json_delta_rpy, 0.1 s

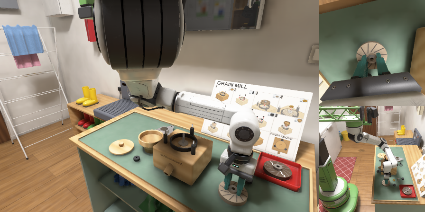R 634 -114 40, 0 0 -100, 0 100 0, 28. Camera 149 -194 516, 73 57 -38, 61 -79 -3

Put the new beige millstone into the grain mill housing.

{"arm": {"position": {"x": 0.3, "y": 0.2, "z": 9.5}, "grip": 0.21}}
